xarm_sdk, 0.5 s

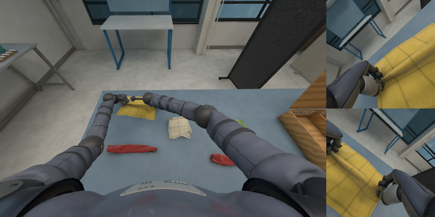R 621 87 66, 0 0 -100, 100 -4 0, 0, tips 17 44 122, 22 58 125, 4 58 125, -13 53 122, -28 55 109. L 669 304 15, 3 0 -100, -99 11 -3, 0, tips 16 -44 122, 21 -58 125, 4 -57 124, -12 -54 122, -27 -56 109. Base. Head 0 54. Camera 123 0 715, 58 0 -81, 0 -100 0
right.set_servo_cartesian([621.5, 86.9, 65.9, 179.9, 0.1, 87.8])
right.set_gripper_position(0)
right.move_thumb(16.5, 43.6, 122.0)
right.move_index(21.5, 57.7, 125.1)
right.move_middle(4.5, 57.5, 124.7)
right.move_ring(-12.8, 52.9, 121.9)
right.move_little(-27.7, 54.8, 109.4)
left.set_servo_cartesian([668.7, 303.7, 14.9, -178.5, 0.2, -96.4])
left.set_gripper_position(0)
left.move_thumb(16.2, -44.2, 121.9)
left.move_index(21.0, -58.0, 125.1)
left.move_middle(4.4, -57.4, 124.2)
left.move_ring(-12.5, -53.7, 121.8)
left.move_little(-27.5, -56.1, 109.3)
base.move(0.0, 0.0, 0.0)
head.move(0.0, 54.3)

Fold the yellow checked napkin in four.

right.set_servo_cartesian([621.5, 87.0, 66.0, 179.9, 0.1, 87.8])
right.move_thumb(16.5, 51.5, 119.0)
right.move_index(20.7, 50.5, 122.6)
right.move_middle(4.7, 55.4, 123.5)
left.set_servo_cartesian([663.8, 304.8, 22.6, -179.0, 0.1, -96.4])
left.move_thumb(16.2, -51.5, 119.1)
left.move_index(20.0, -49.9, 122.1)
left.move_middle(4.4, -54.3, 123.2)
left.move_ring(-12.5, -53.6, 121.8)
left.move_little(-27.4, -55.2, 109.3)
base.move(0.1, 0.0, 0.0)
head.move(-0.1, 54.3)
